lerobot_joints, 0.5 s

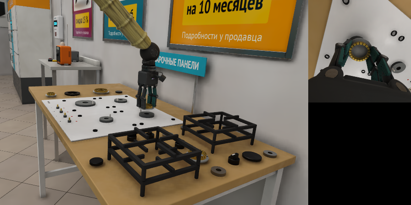R joints 118 -6 -7 72 13 -47 -106, 920 -206 69, 0 0 -100, -99 -16 0, 53. Torso joints 658. Base. Camera 298 -1084 344, 59 77 -24, 81 -59 7
{"j1.pos": 118.3, "j2.pos": -6.2, "j3.pos": -7.3, "j4.pos": 71.8, "j5.pos": 12.5, "j6.pos": -47.3, "j7.pos": -105.8, "grip.pos": 47, "t1.pos": 657.5, "forward.pos": 0.0, "left.pos": 0.0, "turn_left.pos": 0.0}

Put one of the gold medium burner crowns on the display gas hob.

{"j1.pos": 117.3, "j2.pos": -6.3, "j3.pos": -7.1, "j4.pos": 70.3, "j5.pos": 12.5, "j6.pos": -47.4, "j7.pos": -105.4, "grip.pos": 39, "t1.pos": 657.5, "forward.pos": 0.0, "left.pos": 0.0, "turn_left.pos": 0.0}
